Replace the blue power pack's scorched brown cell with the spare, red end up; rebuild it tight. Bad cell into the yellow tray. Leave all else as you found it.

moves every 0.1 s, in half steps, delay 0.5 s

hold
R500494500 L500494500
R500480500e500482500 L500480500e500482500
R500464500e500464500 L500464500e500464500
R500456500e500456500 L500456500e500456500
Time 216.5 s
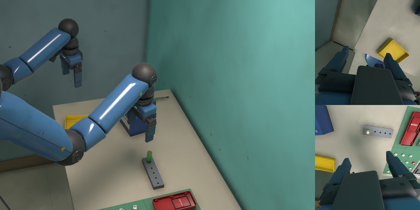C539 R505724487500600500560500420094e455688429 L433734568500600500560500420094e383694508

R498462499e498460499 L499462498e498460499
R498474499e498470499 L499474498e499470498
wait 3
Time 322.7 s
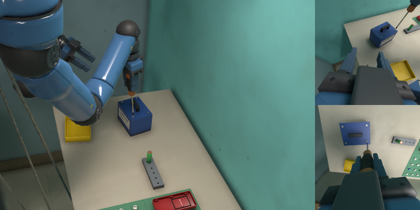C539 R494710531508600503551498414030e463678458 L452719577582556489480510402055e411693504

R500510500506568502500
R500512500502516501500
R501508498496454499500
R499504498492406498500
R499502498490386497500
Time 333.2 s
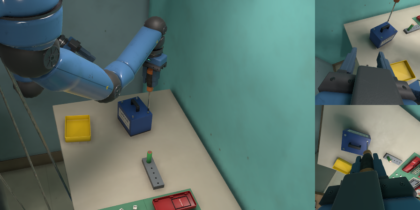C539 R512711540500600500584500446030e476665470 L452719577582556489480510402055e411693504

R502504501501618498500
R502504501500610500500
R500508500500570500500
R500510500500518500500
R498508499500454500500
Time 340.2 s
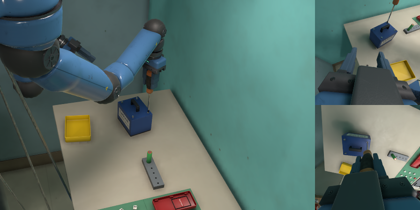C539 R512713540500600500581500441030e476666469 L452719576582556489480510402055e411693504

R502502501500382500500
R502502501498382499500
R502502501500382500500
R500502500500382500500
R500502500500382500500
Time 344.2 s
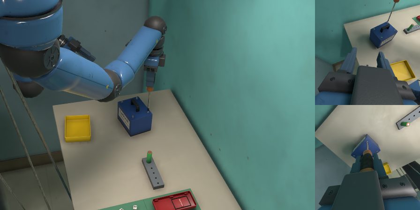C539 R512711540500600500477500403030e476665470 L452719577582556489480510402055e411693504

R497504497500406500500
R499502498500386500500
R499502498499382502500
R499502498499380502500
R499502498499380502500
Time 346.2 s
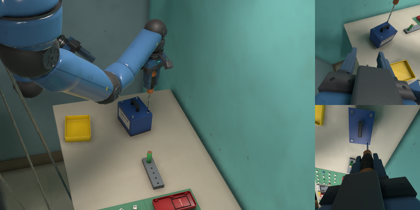C539 R513713540500600500559499581030e476666469 L452719576582556489480510402055e411693504

R499502502498390499500
R499502502498430499500
hold
R500502500500496500500
hold
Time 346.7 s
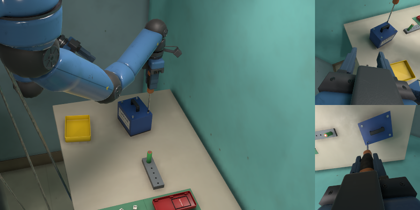C539 R513713540500600501454499589030e476666470 L452719577582556489480510402055e411693504

hold
R501492498
R501482498500510500500
R500484500500552500500
R500492500500594500500
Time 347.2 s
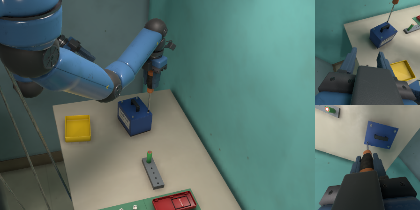C539 R513713540500600500421500561030e476665470 L452719577582556489480510402055e411693504

R499498498500614500500
R499498498500618500500
R499498498500618500500
R499498498500618500500
R499500498500618500500
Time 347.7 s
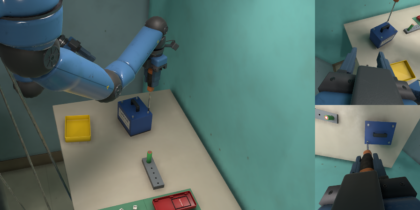C539 R513711540500600500440500580030e476665470 L452719577582556489480510402055e411693504

R498500499500618500500
R498498499500618500500
R498498499500618500500
R498498499500618500500
R498500501500620500500
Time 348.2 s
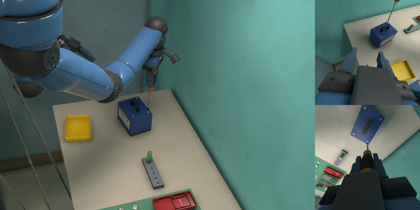C539 R513710540500600500545500589030e476665470 L452719577582556489480510402055e411693504

R498500501500618500500
R498498501500618500500
R498498501500618500500
R499498502500618500500
R499500502500620500500
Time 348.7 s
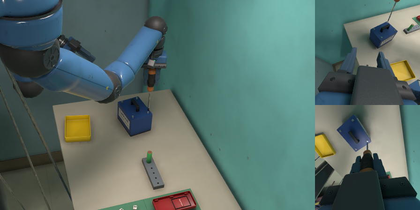C539 R512710540500600500600500510030e476666470 L452719577582556489480510402055e411693504

R499500502500620500500
R501502502500618500500
R502502501501618498500
R502502501501618498500
R500504500500610500500
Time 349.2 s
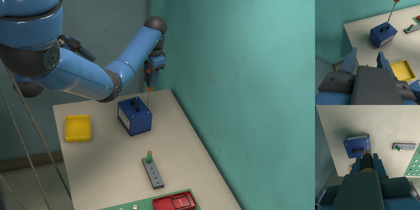C539 R512710540500600500542500409030e476665470 L452719577582556489480510402055e411693504

R500508500500568500500
R500512500500516500500
R500508500500454500500
R499504498500406500500
R497502497500386500500
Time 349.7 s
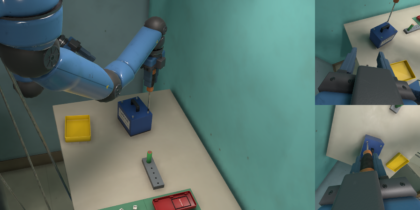C539 R512711541500600500437500422030e476665470 L452719577582556489480510402055e411693504

R497502497499382502500
R499502498499380502500
R499502498499380502500
R499502498500382500500
R499502496500382500500
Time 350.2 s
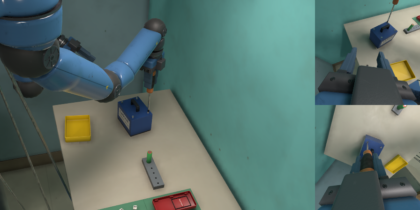C539 R512713541500600500460500408030e476665470 L452719577582556489480510402055e411693504

R501502496499382502500
R501502498498382501500
R501502498498382499500
R501502498500380500500
R501502498500382500500
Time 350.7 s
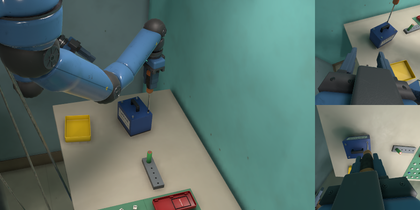C539 R512713540500600500566500424030e476666470 L452719577582556489480510402055e411693504

R501502498498382499500
R502502499498382499500
R502502499498382501500
R502502501500380500500
R502502501500380500500
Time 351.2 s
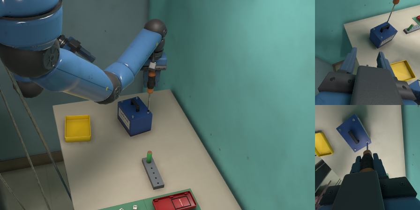C539 R512713540500600500597500526030e476666469 L452719577582556489480510402055e411693504

R502502501500382500500
R499502502500382500500
R499502502498382499500
R499502502498390499500
R500502500500432500500
